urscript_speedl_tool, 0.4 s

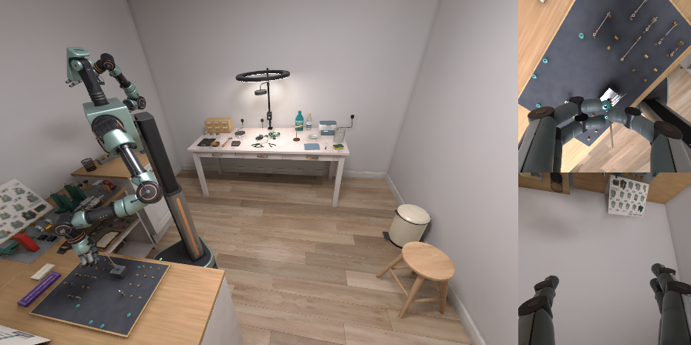R -1127 138 1375, -91 39 -13, 12 -5 -99, 126, tips 0 -75 146, 12 74 147, -12 74 147. L -805 791 577, 0 100 -1, -42 1 91, 3, tips 0 12 129, 12 -11 131, -12 -6 129. Base. Camera 1785, -4 54 84, 100 7 0

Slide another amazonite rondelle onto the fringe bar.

speedl(in_tool([0.000, 0.001, -0.003, 0.00, 0.00, 0.00]), a=5) # right
rq_move(0) # right
set_thumb([0.000, 0.000, 0.000]) # right
set_index([0.000, 0.000, 0.000]) # right
set_middle([0.000, 0.000, 0.000]) # right
speedl(in_tool([-0.108, 0.021, -0.059, 0.00, 0.02, -0.15]), a=5) # left
rq_move(255) # left
set_thumb([0.000, 0.000, 0.000]) # left
set_index([0.000, 0.000, 0.000]) # left
set_middle([0.000, 0.000, 0.000]) # left
set_base([0.000, 0.000, 0.000])
